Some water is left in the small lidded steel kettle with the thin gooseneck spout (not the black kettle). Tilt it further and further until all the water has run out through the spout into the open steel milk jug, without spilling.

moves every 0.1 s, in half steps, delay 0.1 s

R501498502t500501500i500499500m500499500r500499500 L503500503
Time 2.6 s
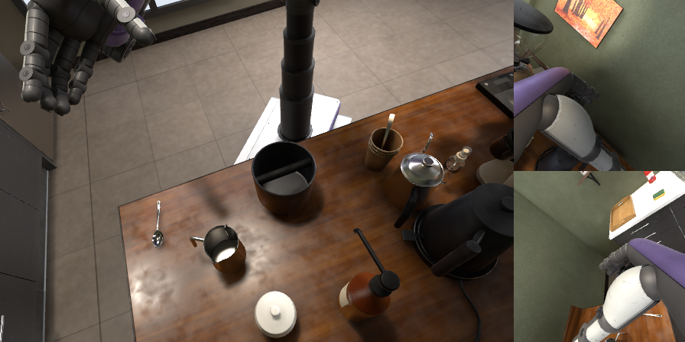C558 R424568344537523410408524469168t526481716i537682718m507683719r478684713l451681680e368632468 L601549321453537420412487545168t526519716i537318718m507317719r478316713l451319680e714557424

R494484499499496504500t500509501i500491501m500491500r500491500l500494504
R483462496496492509500t500512501i500486501m500488500r500488500l500491505
R480444491493484519500t500516501i500486500m500488500r500488500l500493504
R485434484489476528500t500513500i500489500m500488500r500488500e448466528
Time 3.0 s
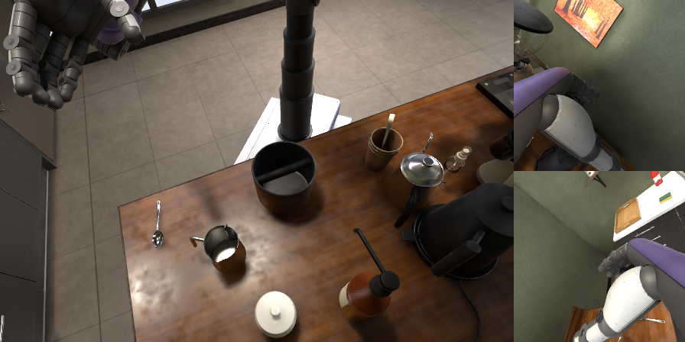C558 R423563343540523411409519464153t526492717i537670720m507673719r478674713l451674684e366631469 L601549321453537420412487545168t526519716i537318718m507317719r478316713l451319680e714557424

R504440483485472533500t500512500i500490500m500488500r500488500l501492503e446468534
R524456486484470537500t500506500i500494500m500489500r500490500l501492503
R544474488482470537500t500503500i500496500m500495500r500495500
R556488489482470537500t500503500i500499500m500501500r500498500l500496502
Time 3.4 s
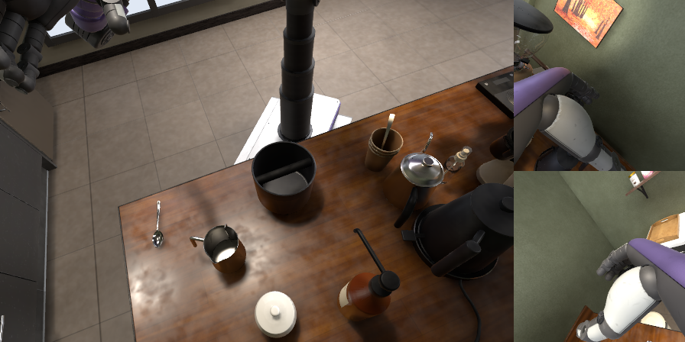C558 R426553339552529419418491444128t526505718i537659719m507659719r478660713l452665687e355622474 L601549321453537420412487545168t526519716i537318718m507317719r478316713l451319680e714557424

R568500490482470537500t500501500i500499500m500499500l501494503
R577506491483470535500l500495502e486496513
R586512493483470535500l500499500e490492506
R590518494483470535500e496490499
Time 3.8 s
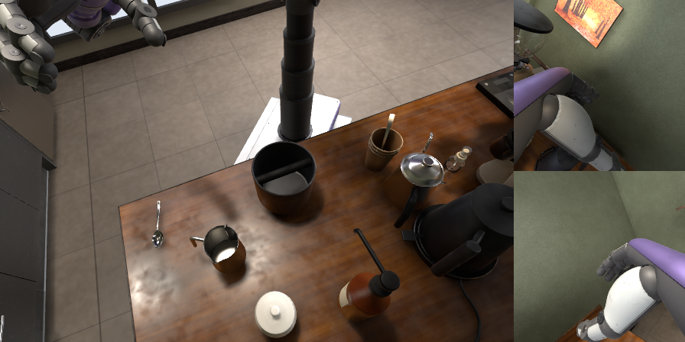C558 R442554336561537430440463429125t527507718i537658719m507658719r478659713l453657691e350618478 L601549321453537420412487545168t526519716i537318718m507317719r478316713l451319680e714557424

R596526495483468535500e500484492
R600528494483468535500e504476484
R604532495485470535500e508468475
R608534496485470533500e512458468
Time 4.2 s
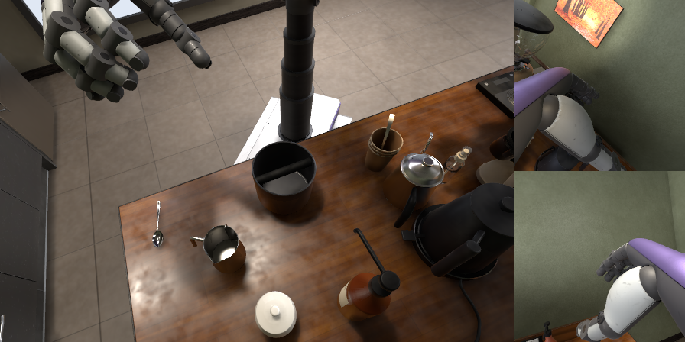C558 R464561334565548441473441424125t527507718i537658719m507658719r478659713l453656691e348611476 L601549321453537420412487545168t526519716i537318718m507317719r478316713l451319680e714557424

R610540497485470533500e516450463
R610542497485470533500e519442459
R608542498485472533500e526432453
R610542499485474533500e531424452
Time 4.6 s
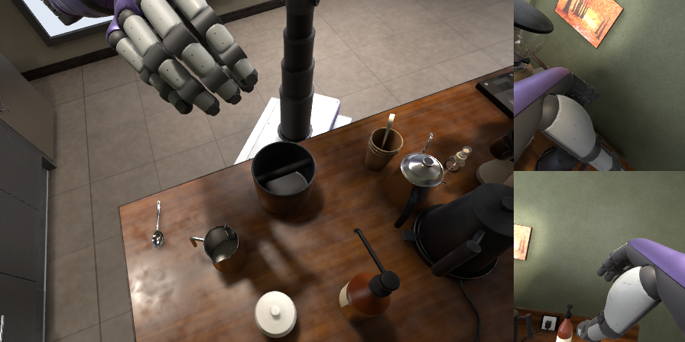C558 R487571333563560451509431428125t527507718i537658719m507658719r478659713l453656691e351598469 L601549321453537420412487545168t526519716i537318718m507317719r478316713l451319680e714556424

R609544501486474531500e540410448
R611546501486474531500
R605548500488476532500
R600548503488478530500
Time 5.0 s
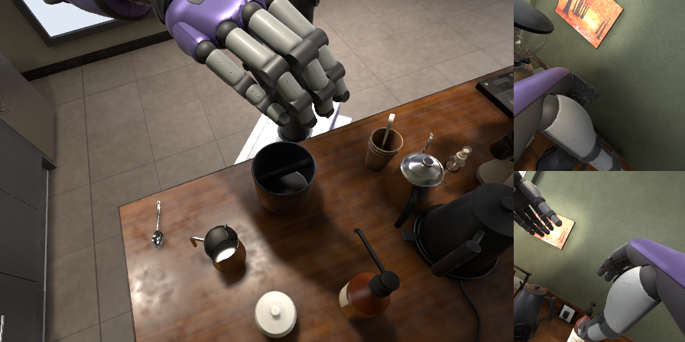C558 R511583333557570457542430442125t527507718i537658719m507658719r478659713l453656691e358577458 L601549321454537420412487545168t526519716i537318718m507317719r478316713l451319680e714556424

R593544507491478527500e573404455
R582542510492482523500
R571534504491486520500e569450464
R572536500490486522500
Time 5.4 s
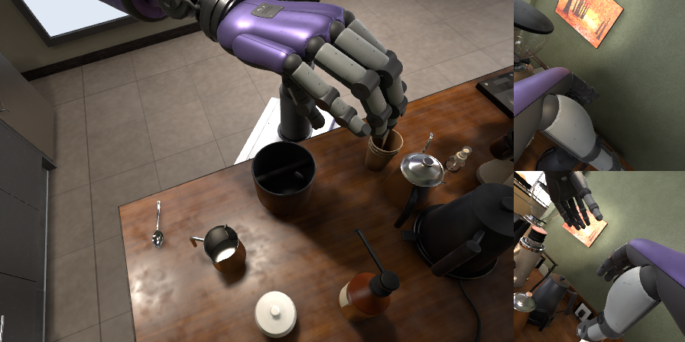C558 R530593334549578461564437455125t527507718i537658719m507658719r478659713l453656691e373556449 L601549321454537420412487545168t526519716i537318718m507317719r478316713l451319680e714556424

R581542500488482524500e578524452
R592550503487480526500
R598558504487480528500
R602564505487478528500e606570448
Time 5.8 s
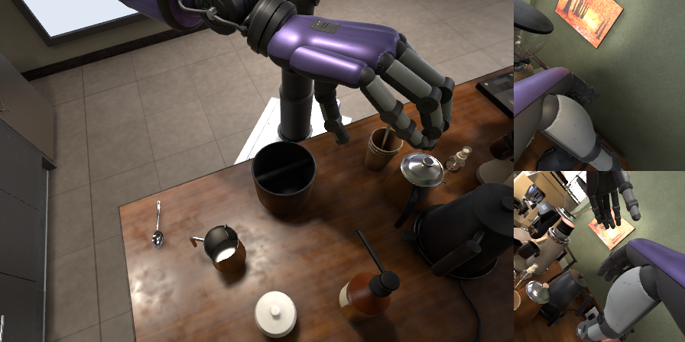C558 R546604332539584462581449471125t527507718i537658719m507658719r478659713l453656691e390554440 L601549321453537420412487545168t526519716i537318718m507317719r478316713l451319680e714556424

R603568508485478527500e610562456
R601570509485478525500e613558462
R592576511486480523500e606554471
R580574508487484517500e592554480
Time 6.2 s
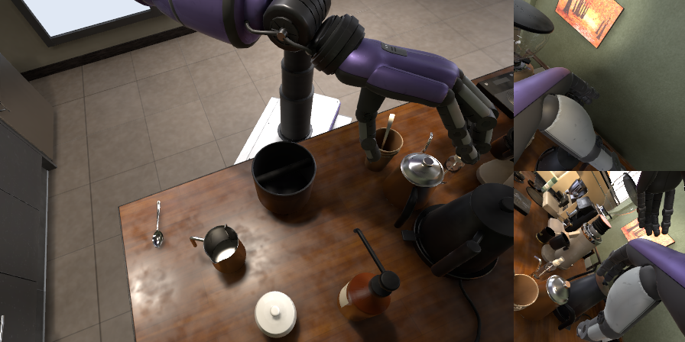C558 R567620333527588462594467490125t527507718i537658719m507658719r478659713l453656691e414563430 L601550321454538420412486545168t526519716i537318718m507317719r478316713l451319680e714556424

R558562508490492508500
R532550510
R512526509
R502508507 L501496504
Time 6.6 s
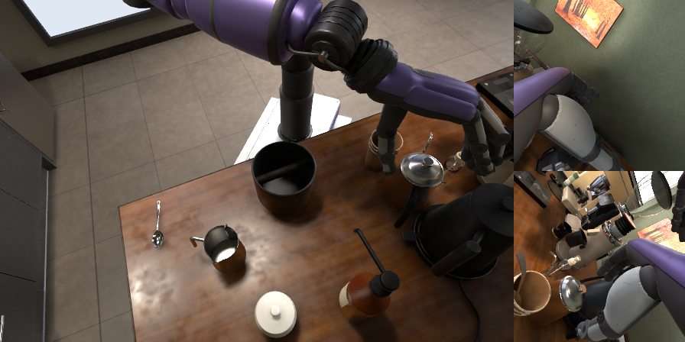C558 R577633334523588459597474497125t527507718i537658719m507658719r478659713l453656691e429568427 L601549321453537420412487545168t526519716i537318718m507317719r478316713l451319680e714556424

hold
hold
hold
hold
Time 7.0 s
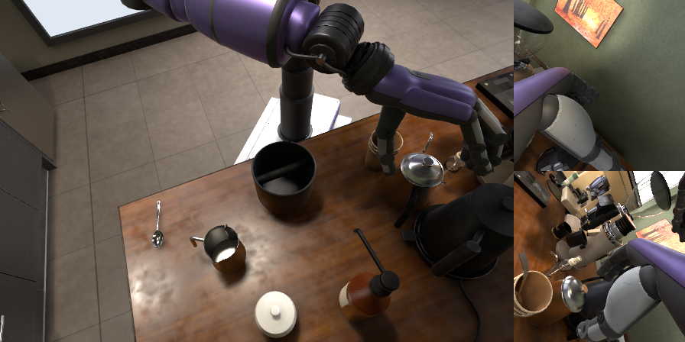C558 R578634334524588458596472497125t527507718i537658719m507658719r478659713l453656691e428569427 L601549321453537420412487545168t526519716i537318718m507317719r478316713l451319680e714557424

hold
R500496506
hold
hold
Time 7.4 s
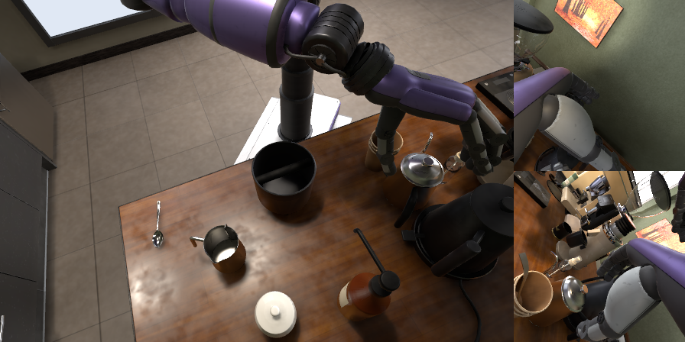C558 R578634334524588458596472497125t527507718i537658719m507658719r478659713l453656691e428569427 L601549321453537420412487545168t526519716i537318718m507317719r478316713l451319680e714557424

hold
R503510513
R506524524500502500500e496542499
R508540525e496564499
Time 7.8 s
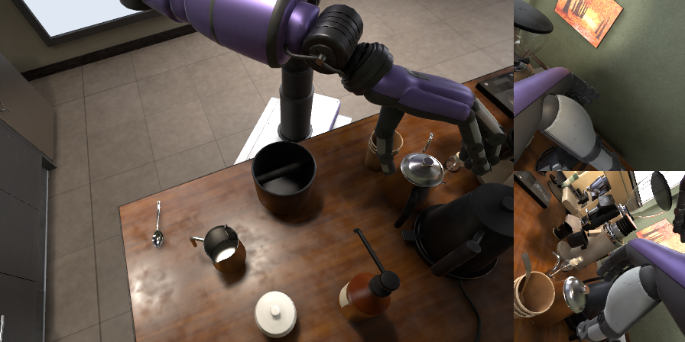C558 R578635336524588459596472497125t527507718i537658719m507658719r478659713l453656691e427569428 L601549321453537420412487545168t526519716i537318718m507317719r478316713l451319680e714557424

R508550517e502570499
R508556510
R508554510e513576499
R508548510e507586504
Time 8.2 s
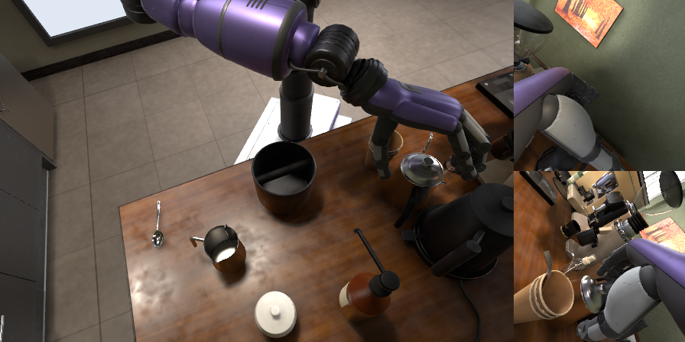C558 R579647338523588458596473496125t527507718i537658719m507658719r478659713l453656691e427577427 L601549321453537420412486545168t526519716i537318718m507317719r478316713l451319680e714557424

R506540510e507572504
R502526507e505546503
Re506530501
hold
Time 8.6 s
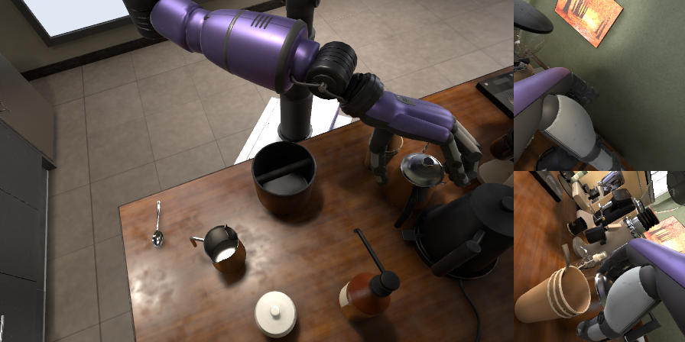C558 R580654339524588458596472496125t527507718i537658719m507658719r478659713l453656691e428586428 L601549321453537420412486545168t526519716i537318718m507317719r478316713l451319680e714557424

hold
hold
hold
R501498504499500504500t500505500i500495500m500495500r500495500l499497500
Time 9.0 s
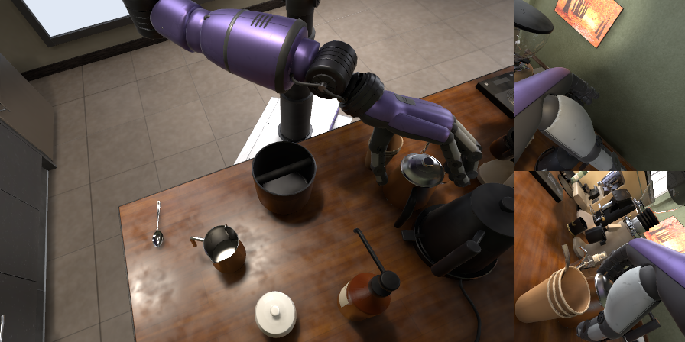C558 R580654339524588458596472496125t527507718i537658719m507658719r478659713l453656691e428586428 L601549321453537420412486545168t526519716i537318718m507317719r478316713l451319680e714557424

R502498507500500508500l499497500
R504500507499500510500t500505500i500495500m500495500r500495500
R505502505499502510500t500505500i500495500m500495500r500495500l498504498
R505504505499502510500t500505500i500495500m500495500r500495500l498506498
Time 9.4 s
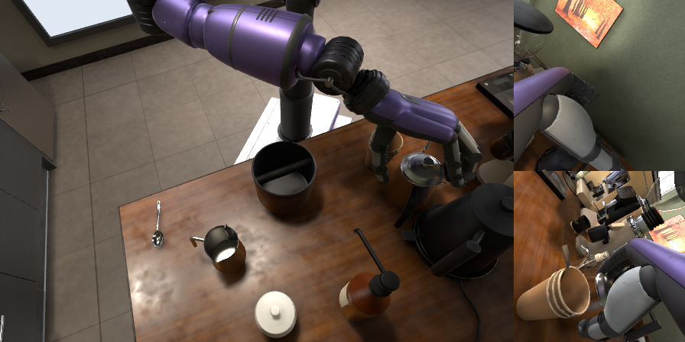C558 R580655339519589459597478496115t527511718i537652719m507653719r478654713l454647694e430584427 L601549321453537420412487545168t526519716i537318718m507317719r478316713l451319680e714557424

R503500505501500513500t500505500i500495500m500495500r500495500l498509498e529518499
R502500507501500513500t500505500i500495500m500495500r500495500l498511497
R504502507499500512500t500505500i500495500m500495500r500495500e529522499
R505502505498500510500t500505500i500495500m500495500r500495500
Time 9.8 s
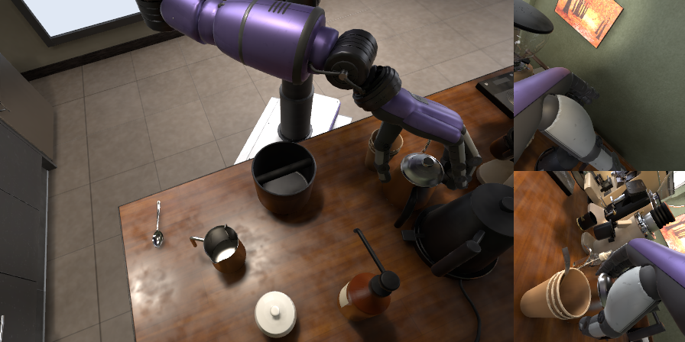C558 R580656340510591459599487496102t527517718i537646719m507646719r478647713l452653692e435582427 L601549321453537420412487545168t526519716i537318718m507317719r478316713l451319680e714557424

R503502505500500508500t500505500i500501500m500495500r500495500
R501500502499500506500t500504500i500501500m500499500r500495500
R501500504499500504500t500504500m500501500r500495500
Rt500504500m500501500r500495500l500503499
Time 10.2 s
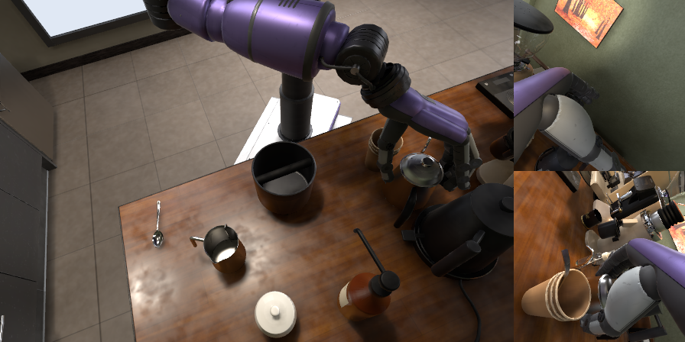C558 R581657340505591459600493496095t527523718i537645719m507643719r478641713l452654692e440581427 L601549321453537420412487545168t526519716i537318718m507317719r478316713l451319680e714557424

Rr500495500
Rt500503500i500497500m500498500r500501500
Rt500514499i500492500m500495499l500501500
Rt501525497i500486500m500492499
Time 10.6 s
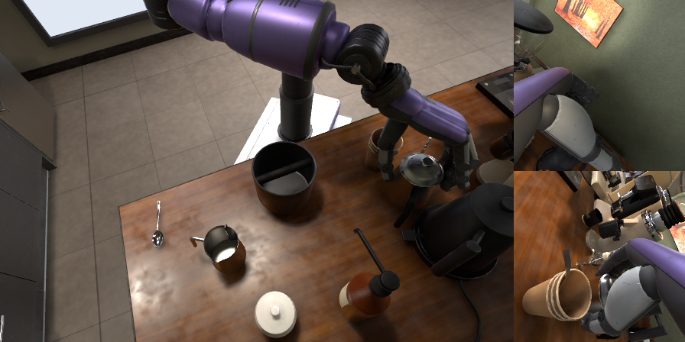C558 R581657340505591459600493496093t527525718i537645719m507644719r478638713l452655691e440581427 L601549321453537420412487545168t526519716i537318718m507317719r478316713l451319680e714557424

Rt501528496i500485499m500492498
Rt502529495i499484498m500490498r500498500
Ri499483498m500489498l500499500
hold
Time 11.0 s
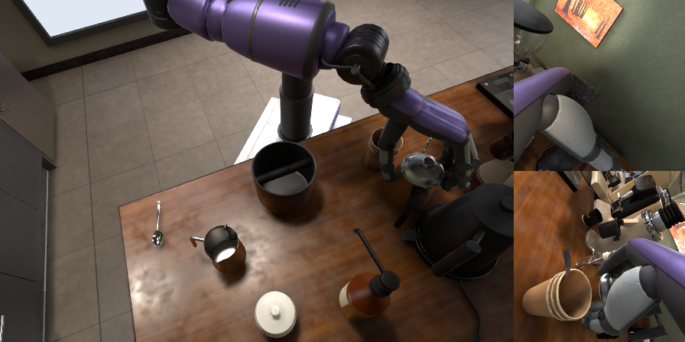C558 R581657340505591459600493496089t527528717i537644719m507643719r478639713l452656691e440581427 L601549321453537420412487545168t526519716i537318718m507317719r478316713l451319680e714557424

Rr500499500
hold
Rt501527496l500499500
R501496504
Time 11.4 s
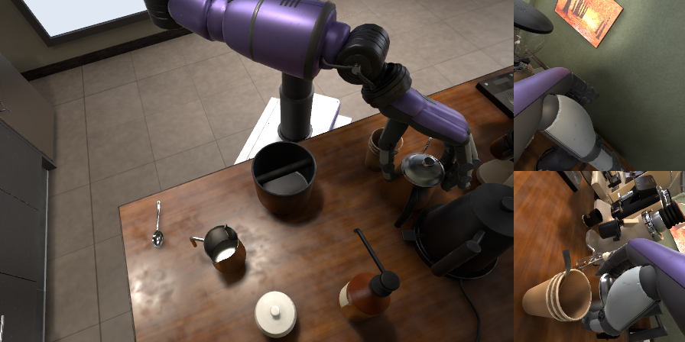C558 R581657340505591459600493496089t527528717i537644719m507643719r478637713l452655691e440581427 L601549321453537420412487545168t526519716i537318718m507317719r478316713l451319680e714557424

hold
hold
R499482504
R499468504
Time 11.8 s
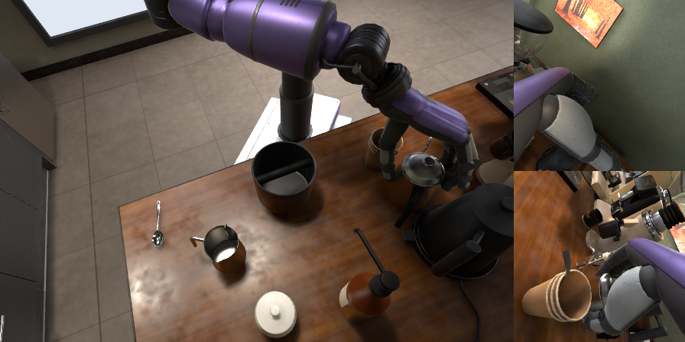C558 R581657340505591459600493496089t527528718i537644719m507643719r478637713l452654691e440581427 L601549321453537420412486545168t526519716i537318718m507317719r478316713l451319680e714557424

R500452502
R499438504
R495428503e498478500
R489424503e496474499
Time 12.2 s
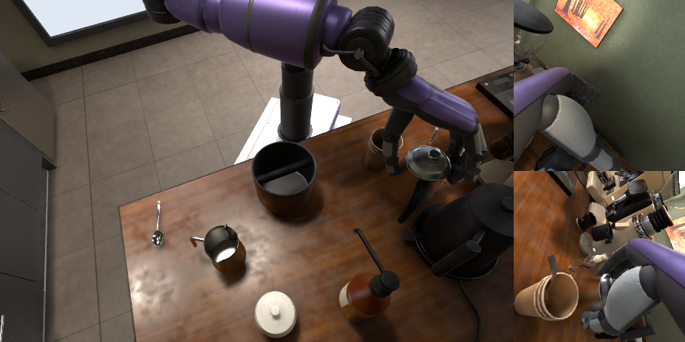C558 R580647340505591459600493496089t527528718i537644719m507643719r478637713l452654691e439577427 L601549321453537420412487545168t526519716i537318718m507317719r478316713l451319680e714557424

R476424498e483478502
R462420495e477480500
R441426489500504500500e458480504
R425432485500510500500
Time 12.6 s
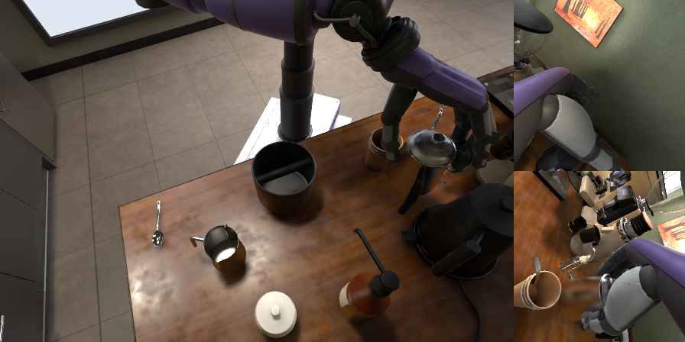C558 R574631339505591459600493496089t527528718i537644719m507643719r478637713l452654691e435568427 L601549321453537420412486545168t526519716i537318718m507317719r478316713l451319680e714557424

R410442481502514500500
R404450478502516500500
R401458475501516502500e441486512
R401464475501516502500e445486513
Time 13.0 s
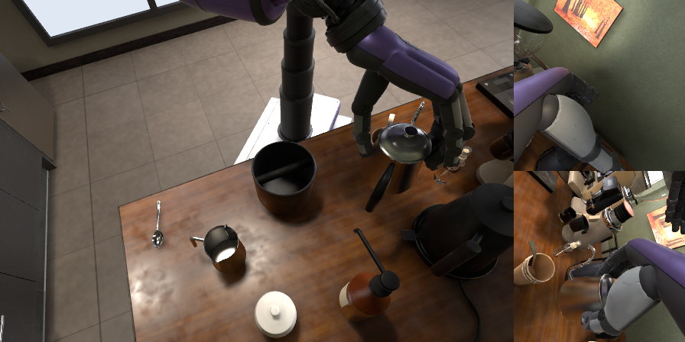C558 R554620334502591458599492486089t527528718i537644719m507643719r478637713l452654691e421562429 L601549321453537420412486546168t526519716i537318718m507317719r478316713l451319680e714558424

R399466475501516502500t499528496l500499500e445496513
R400466473501516502500e449498514
R398468470500516502500e451498514
R398476472501516502500e457500514
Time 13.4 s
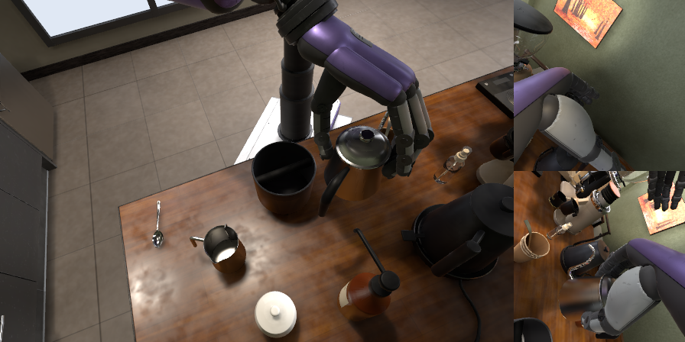C558 R532613328497591459596491475089t527528718i537643719m507643719r478637713l452653691e406556433 L601549321453537420412487546168t526519716i537318718m507317719r478316713l451319680e714557424

R401472469501516502500e462502513
R399472468501516504500e468504511
R401470467500514502500e468502513
R399478468500514502500e470506511
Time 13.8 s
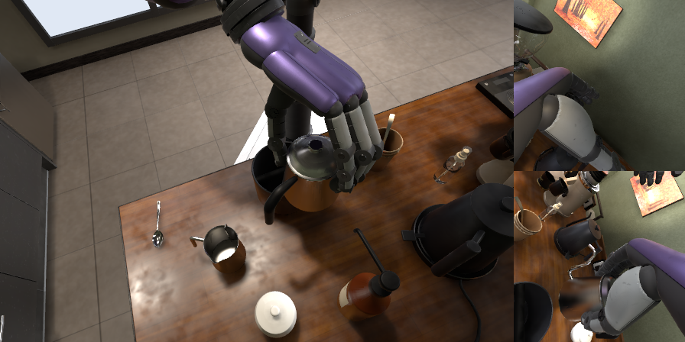C558 R510609320492591460593492464089t527528718i537643719m507642719r478637713l452653691e395554438 L601549321453537420412487546168t526519716i537318718m507317719r478316713l451319680e714557424

R399478466500514502500e472508512
R402478465500516502500e479506509
R402478465499516504500
R402482465499514504500
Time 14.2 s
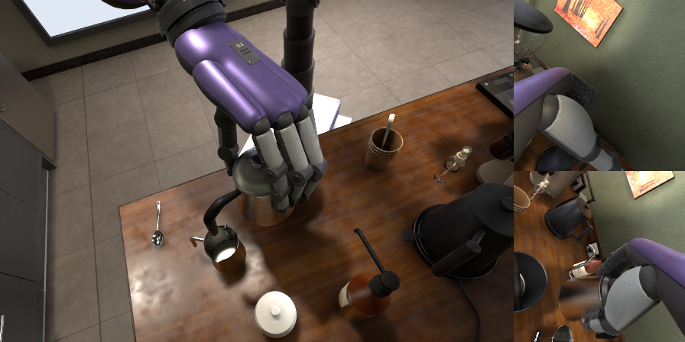C558 R487606312488591461589492454089t527528718i537643719m507643719r478637713l452653691e386553442 L601549321453537420412486545168t526519716i537318718m507317719r478316713l451319680e714557424

R404486465497514505500
R402492463494514509500e493506502
R406494462493514513500e500500502
R408498462492514515500e505504497
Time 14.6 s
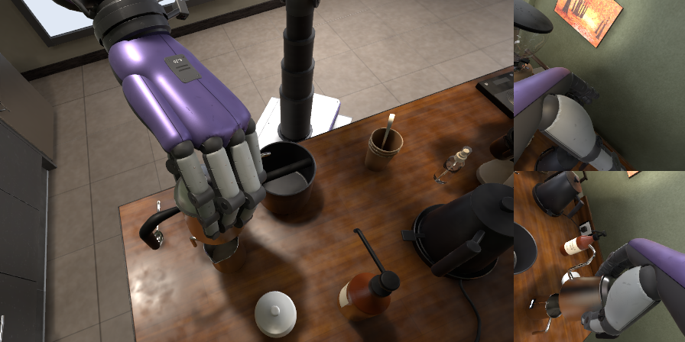C558 R465604303481590461584494446089t527528718i537643719m507642719r478637713l452653691e380552445 L601549321453537420412486545168t526519716i537318718m507317719r478316713l451319680e714557424

R411506461490514516500e508512492
R414520458489514518500e513518489
R422536458489514518500e518522484
R432548460489512518500e522534479
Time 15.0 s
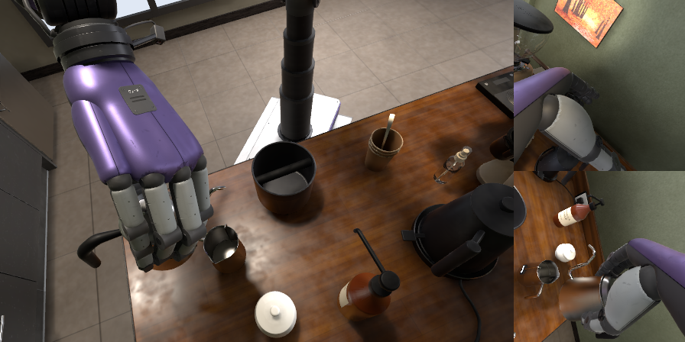C558 R444608293468586460578500437089t527528718i537643719m507643719r478637713l452653691e379551446 L601549321453537420412487545168t526519716i537318718m507317719r478316713l451319680e714557424

R448556468490506516500e520544478
R465558475493504513500e524544479 L503498505
R479548484494502509500e521542481
R493534494e519536482
